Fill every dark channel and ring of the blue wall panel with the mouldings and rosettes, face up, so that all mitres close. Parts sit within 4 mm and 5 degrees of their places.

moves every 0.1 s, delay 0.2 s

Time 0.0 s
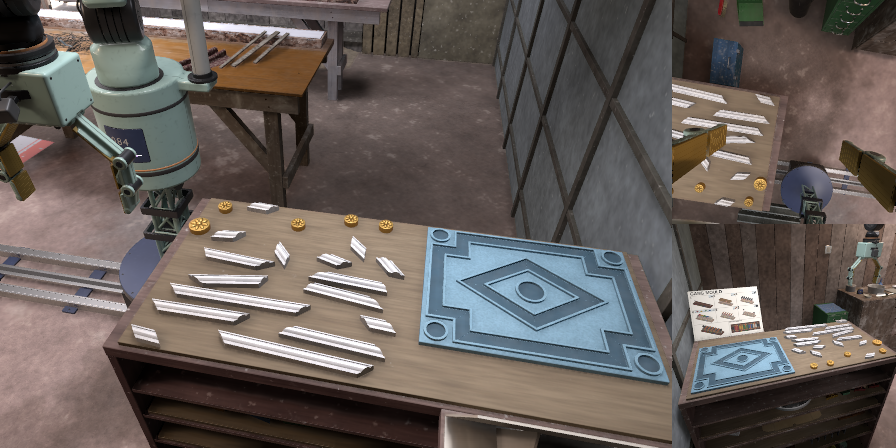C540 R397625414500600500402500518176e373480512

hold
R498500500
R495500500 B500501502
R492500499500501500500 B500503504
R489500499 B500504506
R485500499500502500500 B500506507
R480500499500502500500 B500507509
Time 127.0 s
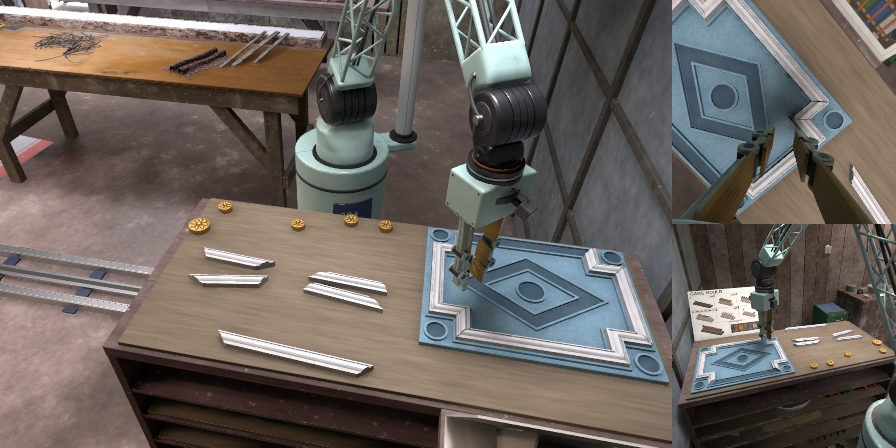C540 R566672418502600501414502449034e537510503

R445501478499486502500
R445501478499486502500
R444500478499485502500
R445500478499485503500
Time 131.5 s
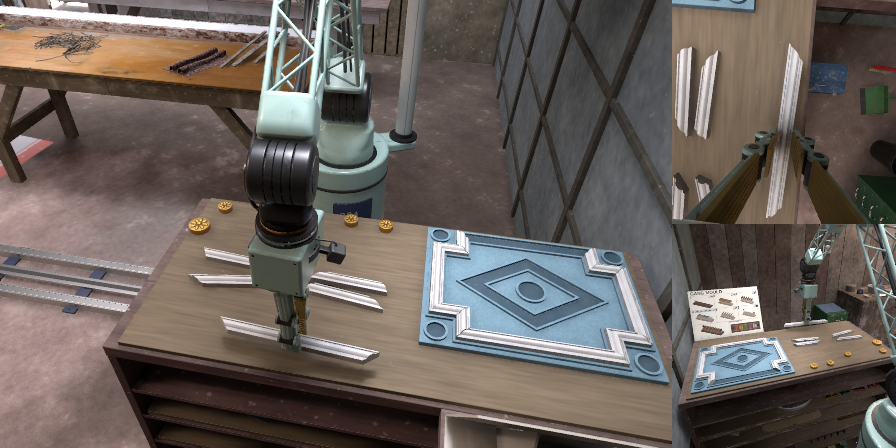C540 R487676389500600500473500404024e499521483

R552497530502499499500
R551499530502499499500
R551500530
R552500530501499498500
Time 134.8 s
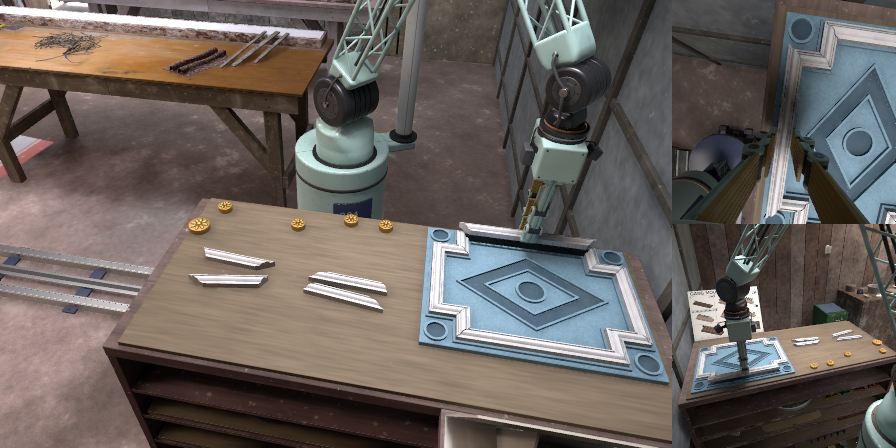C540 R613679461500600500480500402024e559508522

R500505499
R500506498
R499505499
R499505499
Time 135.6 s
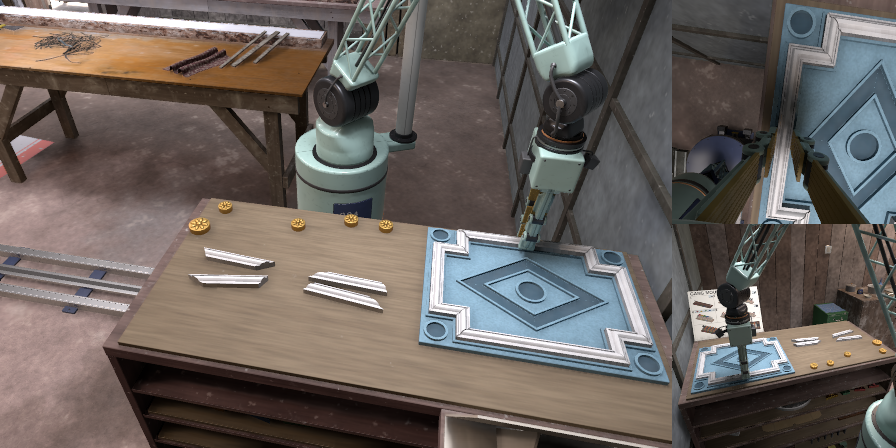C540 R612683460500600500480500402024e561510518

hold
R500501500500500500510
R500501500500500500509
hold
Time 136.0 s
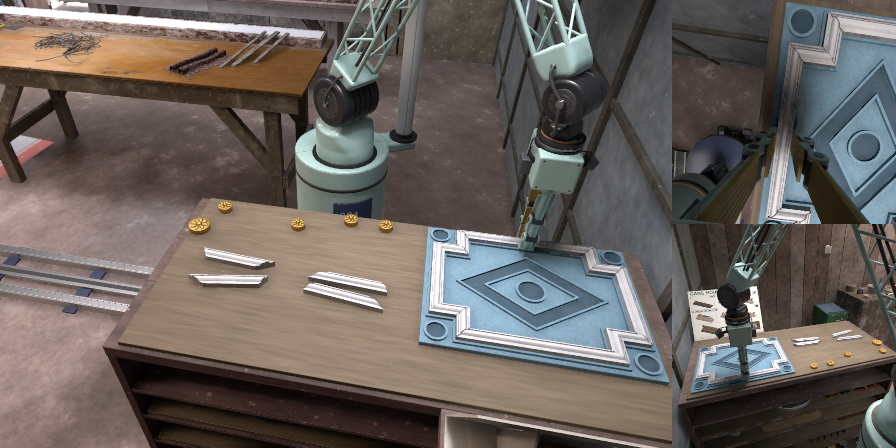C540 R612684460500600500480500402024e561510519

hold
R500499500
R500496500
R500491500
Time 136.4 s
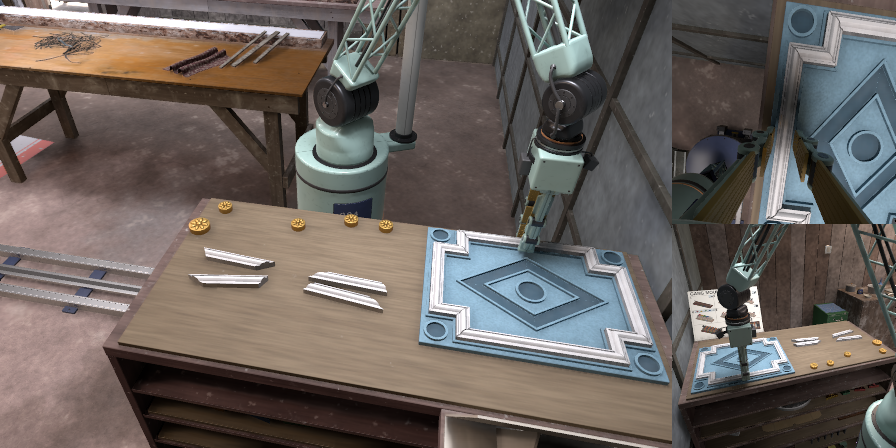C540 R612684460500600500480500402033e562510518

R497482499
R491475498
R475476496500499500500
R459481493
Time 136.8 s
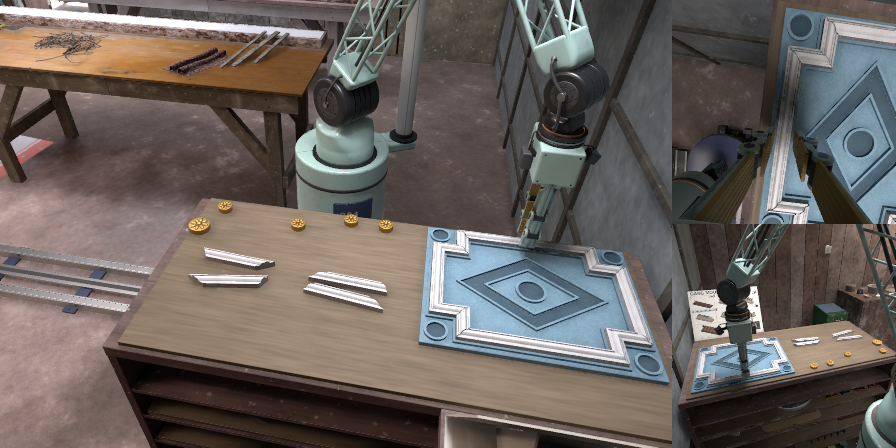C540 R611677460500600499480500402033e558507522

R448489491500499500500
R445495490500498501500
R443500489
R443501489500498502500
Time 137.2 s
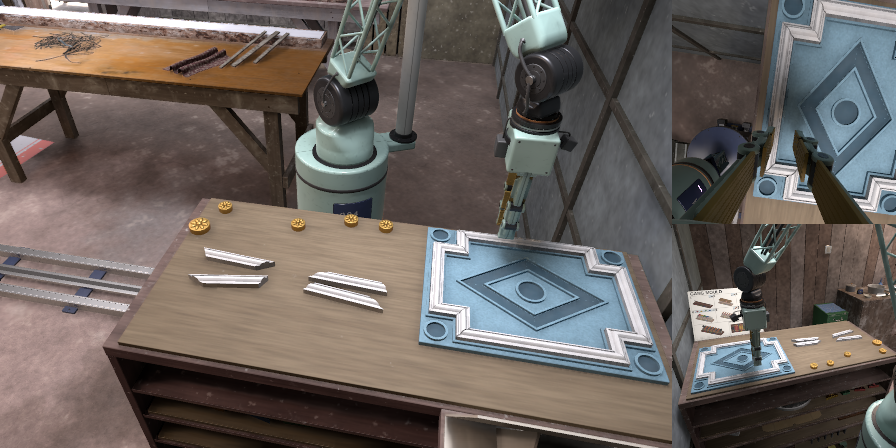C540 R595672457502600499481500402033e548503525

R443501490500498502500
R443500490
R443500491500499503500
R443501490500498503500
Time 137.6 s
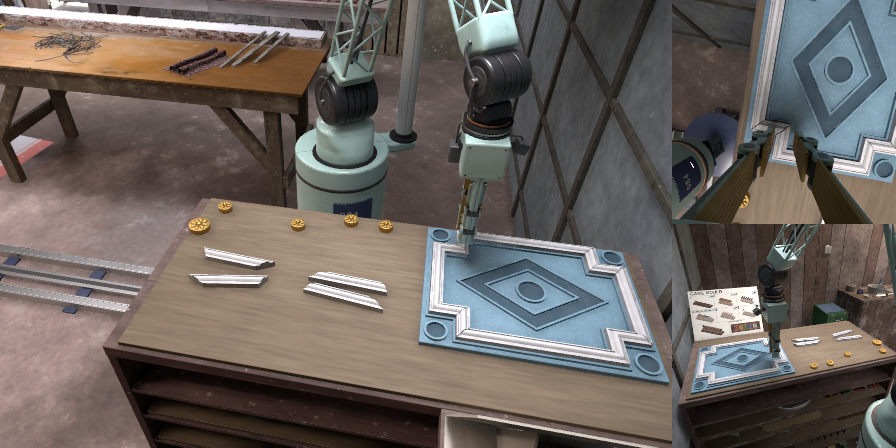C540 R571672453502600500484500401033e536501526

R442501490
R442500490499498503500
R443500490499498503500
R443501489499498503500
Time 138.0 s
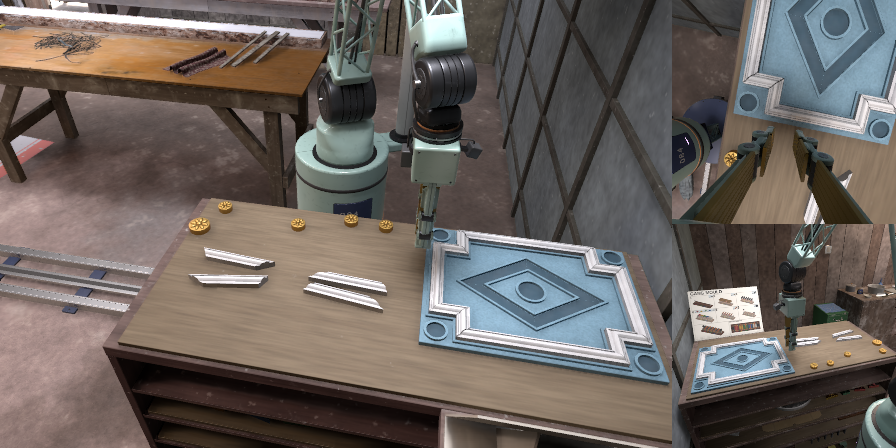C540 R548672450503600501486501401033e526500526

R443501489
R443500490500498503500
R442500490
R442501489500498503500
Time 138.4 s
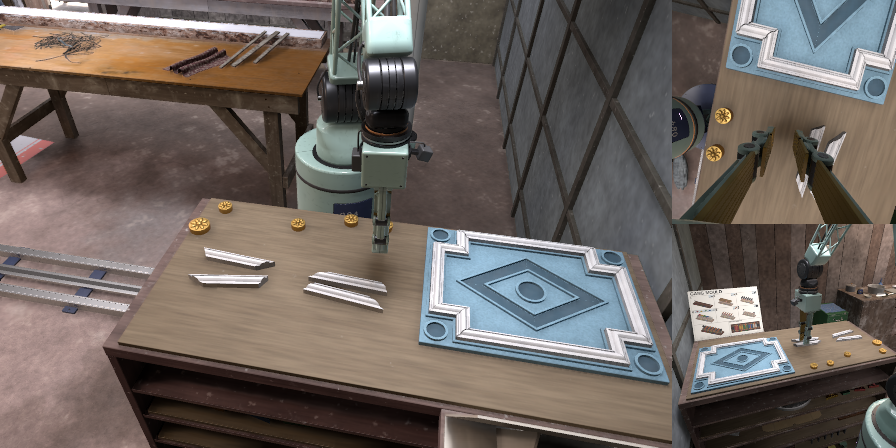C540 R525672446503600500489500401033e517500525

R442501489
R443501490499498504500
R442500490
R442500490500498503500
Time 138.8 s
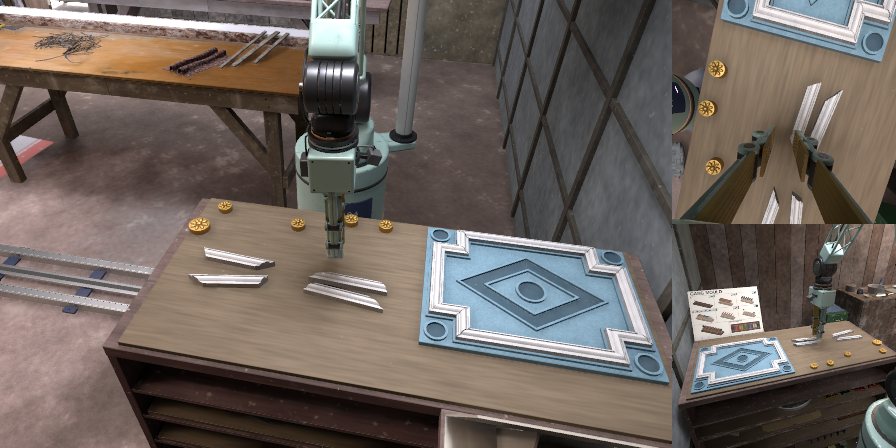C540 R501672442503600500491501400033e508500522

R442501489500498503500
R443501489500498503500
R443501490
R442502489500498503500
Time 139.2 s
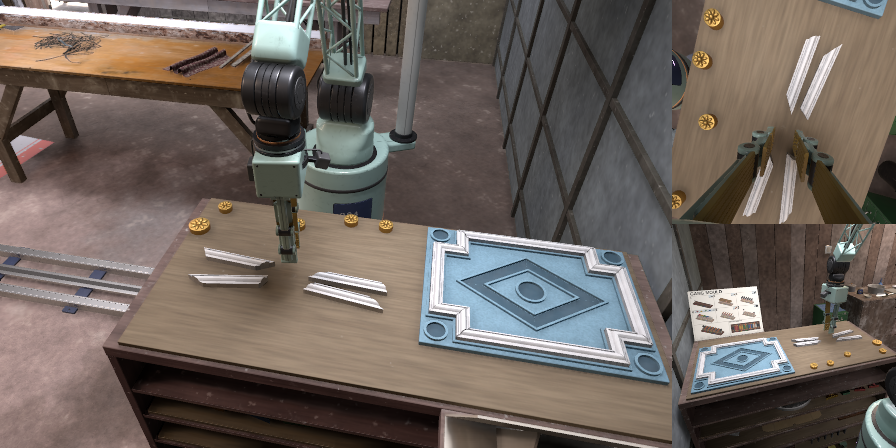C540 R478672438502600500495500400033e498502518

R446506491
R452511491
R467517493500499503500
R481521496
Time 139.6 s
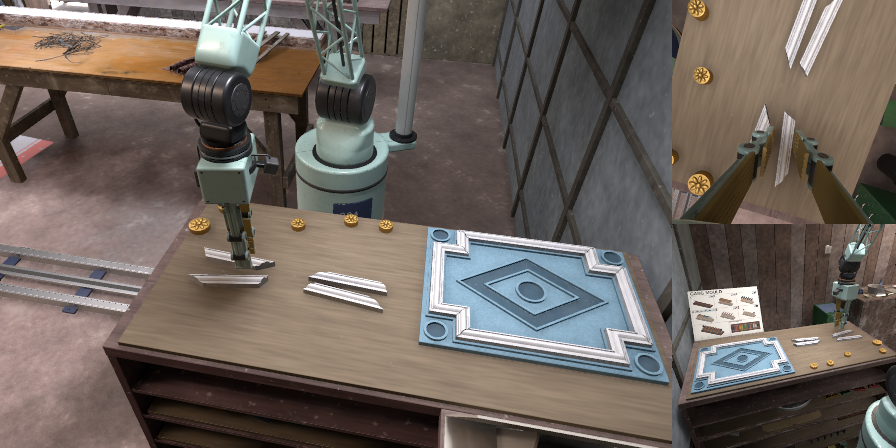C540 R455673435502600500497500400033e487506513

R492517498
R497510499499500502500
R500503500
hold
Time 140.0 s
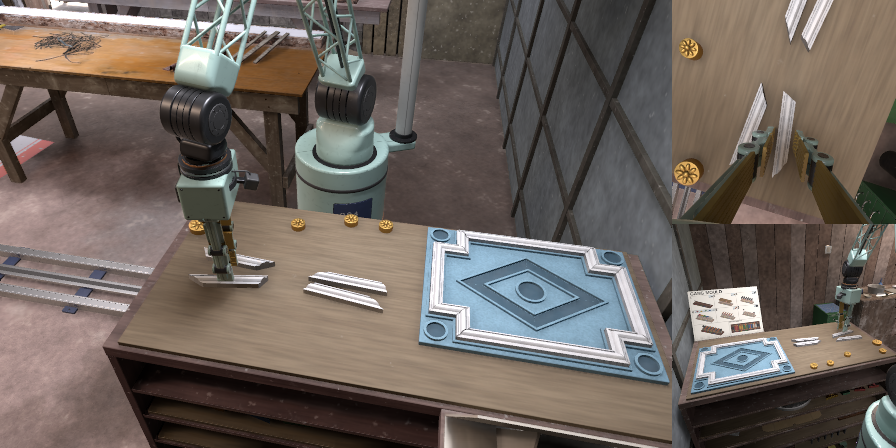C540 R448680433501600501497501400033e481510507

hold
hold
R500506500
R500511500
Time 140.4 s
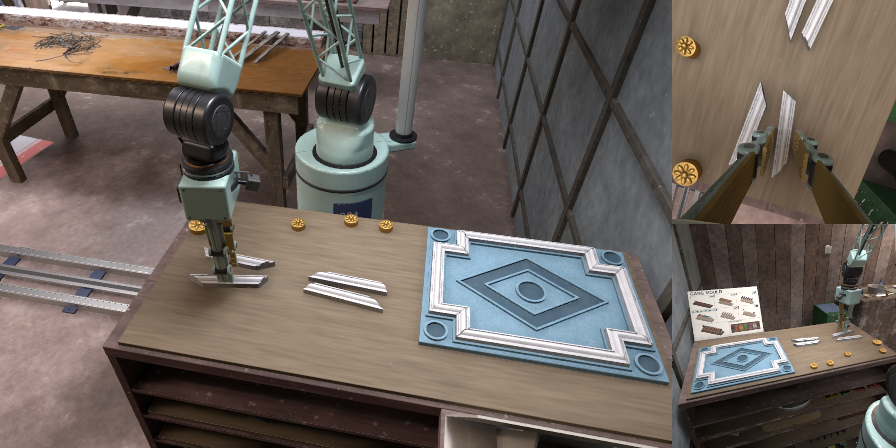C540 R448680433500600500498500400033e481510507

R500514499
R500512500
R500509500
R500505500
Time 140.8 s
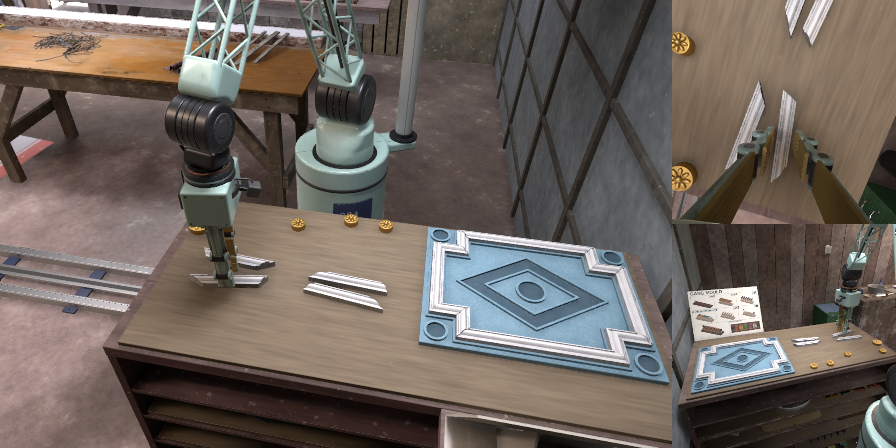C540 R448685433500600500498500400033e480511504

hold
hold
R500500500
hold
R500500500500500500482
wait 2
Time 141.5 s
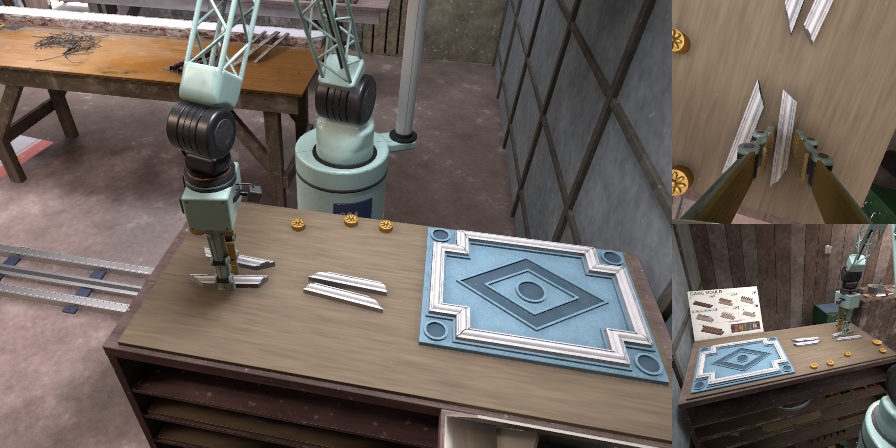C540 R448687433500600500498500400033e479512503

hold
hold
R500496500
R500490500
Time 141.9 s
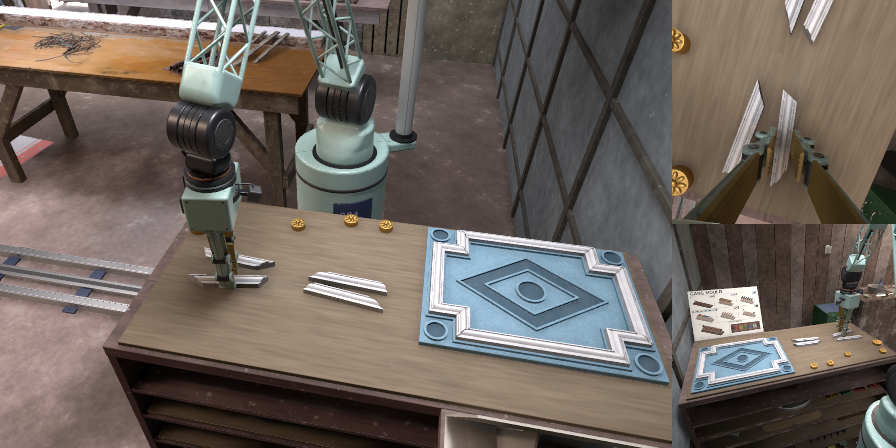C540 R448687433500600500498500400024e479512503

R503480500
R508473500
R524471501500498500500
R539475502501496500500
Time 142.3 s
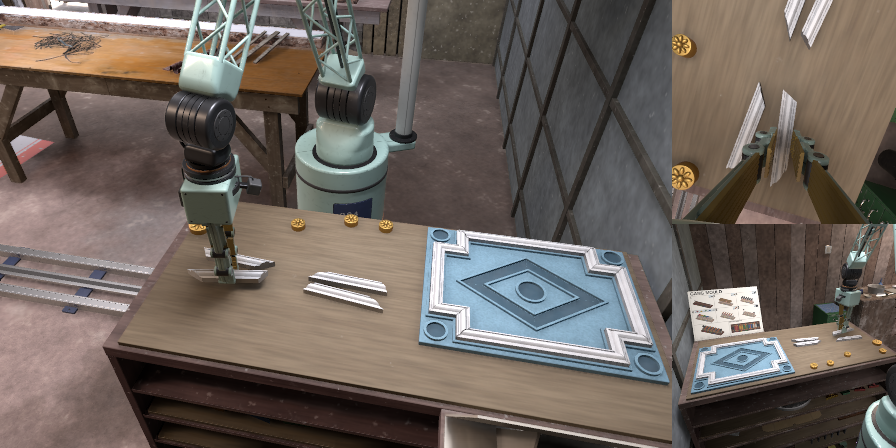C540 R448681433500600500498500400024e481510506

R552484503501495500500
R556493503501495499500
R558498502500495498500
R559500503500495497500
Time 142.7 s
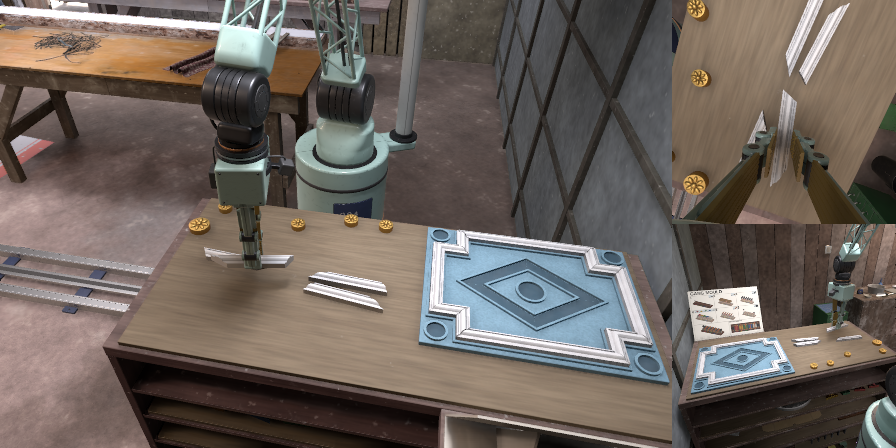C540 R465672434498600500503500400024e491505513

R559500503500495497500
R558501503500496497500
R558500502501496497500
R559501502501495498500
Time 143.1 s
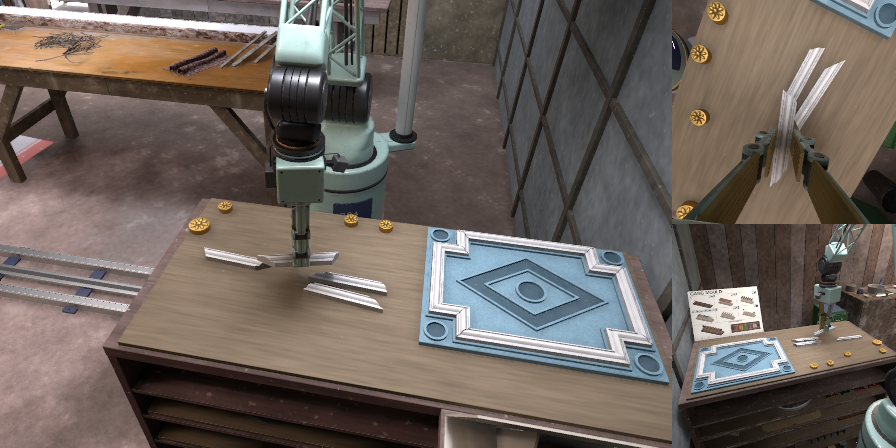C540 R489672434498600500510500400024e502503516

R559501502501495498500
R559501503500495497500
R558501503500495497500
R559501503500495497500
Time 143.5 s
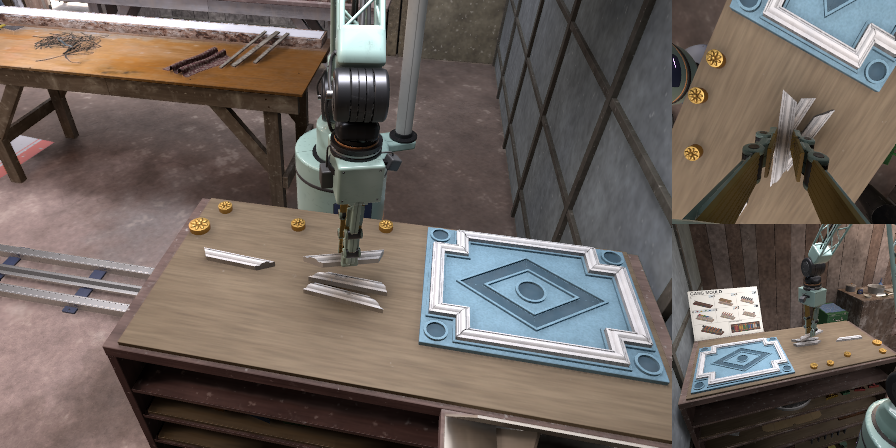C540 R513672435497600500516501401024e512502517

R559501502500495497500
R559501502501495497500
R558501502501495497500
R559501502501495497500
